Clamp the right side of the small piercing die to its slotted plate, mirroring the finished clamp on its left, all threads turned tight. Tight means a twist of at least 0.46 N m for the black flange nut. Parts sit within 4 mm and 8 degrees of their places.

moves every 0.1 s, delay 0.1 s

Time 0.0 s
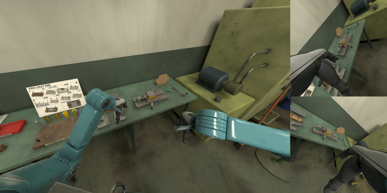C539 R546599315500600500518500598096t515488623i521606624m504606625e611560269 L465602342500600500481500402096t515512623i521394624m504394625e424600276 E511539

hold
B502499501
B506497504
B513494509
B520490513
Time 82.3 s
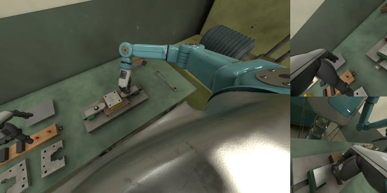C559 R472615333501600500447501415005t514531624i516560624m506544565e549559338 L386591272500600500556500417096t515512623i521394624m504394625e409592200 E466559

R501500500500551501500
R501501500500550501500m500501499
R500501499500548500500e529503492
R500501499500546500500e521518486
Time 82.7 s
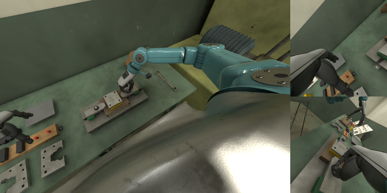C559 R472615333501600500404501472006t514531624i516560624m507544563e565559337 L386591272500600500556500417096t515512623i521394624m504394625e409592200 E466559

R500501499500547500500e514529481
R501501500501550500500
R500501500501551500500
R500501500501552500500
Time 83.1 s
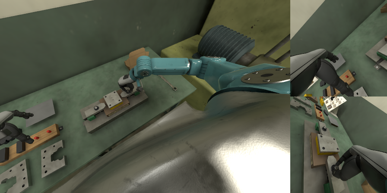C559 R472615333500600499413501550006t514531623i516560624m507544563e567570330 L386592272500600500556500417096t515512623i521394624m504394625e409592200 E466559

R500501500501552500500
R500501499501552500500
R500500499501546499500t502507498i501494498
R500500499501535499500t499500500i500499500
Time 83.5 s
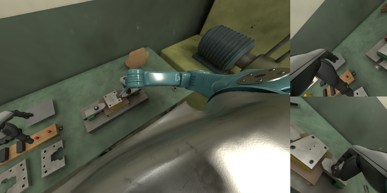C559 R472615333499600499459500591006t514531624i516560624m507544563e554582323 L386592272500600500556500417096t515512623i521394624m504394625e409592200 E466559

R500500499501522499500t500499500i500501500
Rt501498500i500501500
Rt501498500i500502500
Rt501498500i500502500
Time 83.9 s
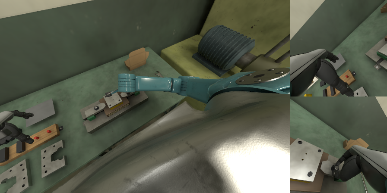C559 R472615333500600500478500597010t514529624i516563625m507544563e549585320 L386592272500600500556500417096t515512623i521394624m504394625e409592200 E466559

Ri500502500
R500500500500495500500
R500499500500486500500i500501500m500500502
R500499500499473500500t500499500i500502500m500499505e524486513
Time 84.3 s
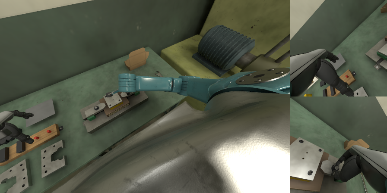C559 R472615333500600500469500595012t514528624i516564625m507544563e551584321 L386592272500600500556500417096t515512623i521394624m504394625e409592200 E466559

R500499501499460500500i500503500m500499507
R500499501500452500500t501498501m500500504
R500498500500450501500m500500502
R500498500499449501500m500500502
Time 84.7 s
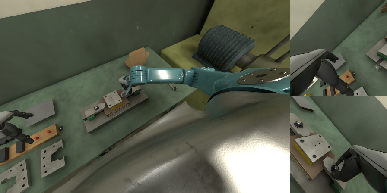C559 R472615333501600501418500557015t515526624i516567625m507544569e565574328 L386591272500600500556500417096t515512623i521394624m504394625e409592200 E466559

R501499500499449501500
R501499501499450501500m500500502
R500499501499451501500m500500502
R499499501499451501500m500500502
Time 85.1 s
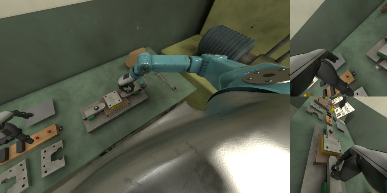C559 R473615333501600501403501478015t515525625i516568625m507543572e567564334 L386591272500600500556500417096t515512623i521394624m504394625e409592200 E466559

R499500500499450500500m500500502
R499500500499450500500m500500502
R499500500499449501500
R500500499499449501500
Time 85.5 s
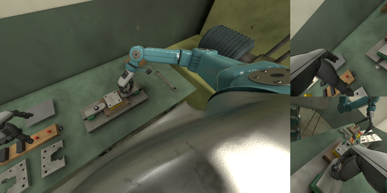C559 R473615333500600500436500423015t515525625i516568625m507543574e554562337 L386591272500600500556500417096t515512623i521394624m504394625e409592200 E466559

R500500499500449500500i499500501
R500501500501450500500
R500501500501450499500
R500501500501454499500t500502500i500498500
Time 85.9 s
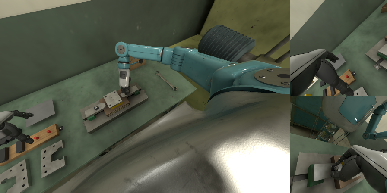C559 R473615333499600499504499400015t515526625i515568626m507543574e534560336 L386591272500600500556500417096t515512623i521394624m504394625e409592200 E466559

R500501500501464499500t500507498i501493498m500500499e468490496
R500501500501477499500t500502500i500498500m499500500
hold
R500500500500498500500
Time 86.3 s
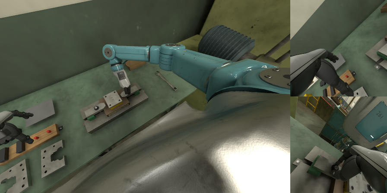C559 R473615333500600500540500408011t515528625i515566626m506543574e525557335 L386591272500600500556500417096t515512623i521394624m504394625e409592200 E466559

hold
Rt500505500i500493500
hold
Rt500505500i501492500
Rt501507498i502491497
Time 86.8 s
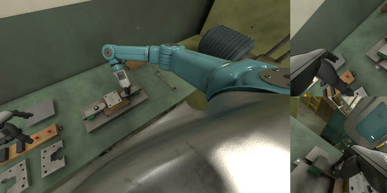C559 R473615333500600500540500408007t515530625i515562627m506543574e525557335 L386591272500600500556500417096t515512623i521394624m504394625e409592200 E466559

Rt503526490i505473488m500500498
Rt506542478i509460475m501500497
R500500500500504500500t507547472i510456470
R500500500500515500500t507547471i510456469m500500497
